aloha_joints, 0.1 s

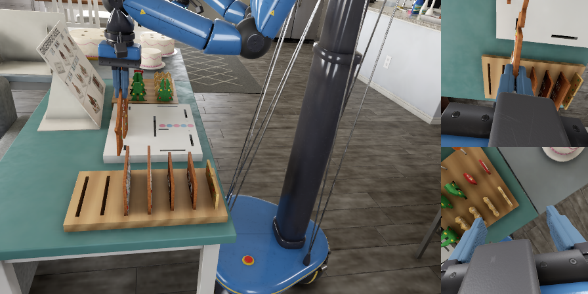R joints 35 -1 117 0 -96 -17, 414 -449 253, 28 -20 -94, -32 -94 10, 94. L joints -1 14 94 0 -106 -89, 524 205 218, 3 0 -100, -100 0 -3, 7. Torso joints 816. Base. Camera 378 1033 549, -13 -86 -50, -99 10 9
[-0.023, 0.246, 1.640, 0.001, -1.857, -1.550, 0.07, 0.608, -0.019, 2.045, -0.004, -1.681, -0.299, 1.00, 0.816, 0.000, 0.000, 0.000]

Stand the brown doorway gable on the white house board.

[-0.143, 0.221, 1.662, 0.005, -1.856, -1.424, 0.08, 0.609, -0.019, 2.044, -0.003, -1.680, -0.300, 1.00, 0.816, 0.000, 0.000, 0.000]
